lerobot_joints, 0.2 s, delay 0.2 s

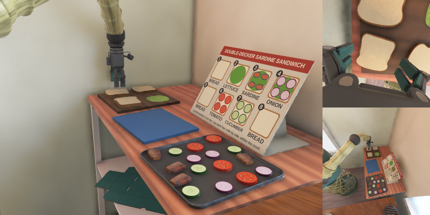R joints 118 -16 36 69 -30 -55 76, 793 248 65, -1 0 -100, -43 -90 0, 112. Torso joints 672. Base. Camera 40 -897 394, 64 70 -32, 74 -67 0
{"j1.pos": 118.2, "j2.pos": -16.0, "j3.pos": 36.4, "j4.pos": 69.3, "j5.pos": -30.0, "j6.pos": -55.1, "j7.pos": 75.5, "grip.pos": 100, "t1.pos": 671.9, "forward.pos": 0.0, "left.pos": 0.0, "turn_left.pos": 0.0}

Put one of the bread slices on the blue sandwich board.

{"j1.pos": 118.1, "j2.pos": -16.0, "j3.pos": 36.2, "j4.pos": 69.4, "j5.pos": -30.0, "j6.pos": -54.6, "j7.pos": 75.7, "grip.pos": 100, "t1.pos": 671.8, "forward.pos": 0.1, "left.pos": 0.0, "turn_left.pos": 0.0}
